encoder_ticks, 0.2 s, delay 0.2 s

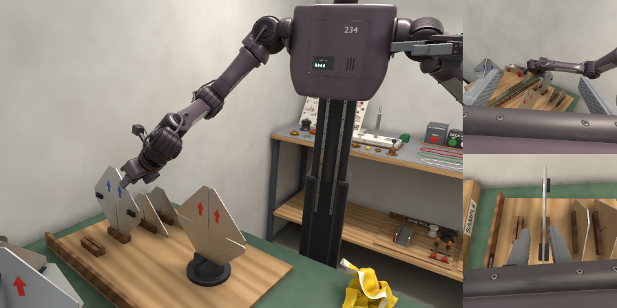R joints 22 36 -22 77 -17 -104 -57, 505 -483 234, -14 -72 -68, -98 19 1, 26. L joints -21 43 56 144 -62 43 -103, 333 173 618, 32 -94 -7, -94 -33 3, 110. Torso joints 939. Base. Camera 1216 129 634, -87 -37 -33, -40 92 2
2303,2459,1794,2920,1852,861,1395,26,1808,2541,2682,3686,1348,2543,872,110,939,0,0,2048

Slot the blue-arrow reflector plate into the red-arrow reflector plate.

2314,2451,1800,2884,1875,845,1420,26,1808,2541,2682,3686,1348,2543,872,110,939,0,0,2048
